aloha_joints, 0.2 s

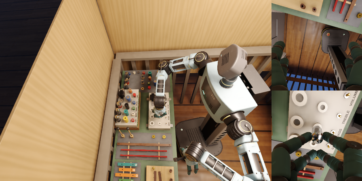R joints 56 29 -70 108 -118 101 72, 405 -67 958, 0 -1 -100, -100 0 0, 15, tips 19 -15 130, 19 17 130, -19 6 127, -19 -6 127. L joints 103 85 -88 133 -79 100 -41, 340 302 1119, 0 0 -100, 0 -100 0, 112, tips 19 66 131, 19 -66 131, -19 -66 131, -19 66 131. Torso joints 782. Base. Camera 537 432 2176, 0 -53 -85, -97 19 -12
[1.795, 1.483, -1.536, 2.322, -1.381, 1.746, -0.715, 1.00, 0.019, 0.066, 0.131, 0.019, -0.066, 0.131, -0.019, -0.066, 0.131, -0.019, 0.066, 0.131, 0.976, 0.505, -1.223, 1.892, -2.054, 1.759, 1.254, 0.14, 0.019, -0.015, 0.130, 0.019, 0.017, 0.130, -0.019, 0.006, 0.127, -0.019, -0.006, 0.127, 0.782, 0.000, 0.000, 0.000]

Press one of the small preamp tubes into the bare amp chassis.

[1.795, 1.483, -1.536, 2.323, -1.380, 1.745, -0.714, 1.00, 0.019, 0.066, 0.131, 0.019, -0.066, 0.131, -0.019, -0.066, 0.131, -0.019, 0.066, 0.131, 0.940, 0.483, -1.269, 1.851, -2.105, 1.696, 1.232, 0.01, 0.019, -0.005, 0.126, 0.019, 0.002, 0.125, -0.019, 0.002, 0.125, -0.019, -0.002, 0.125, 0.782, 0.000, 0.000, 0.000]
